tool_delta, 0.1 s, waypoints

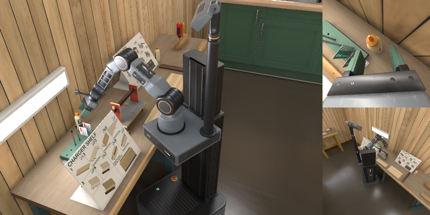R -536 1183 1520, -65 71 -27, -39 0 92, 60. Base. Camera 1305, -3 61 79, 100 5 0

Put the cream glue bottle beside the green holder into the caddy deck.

R499497518500500500500 B499500500
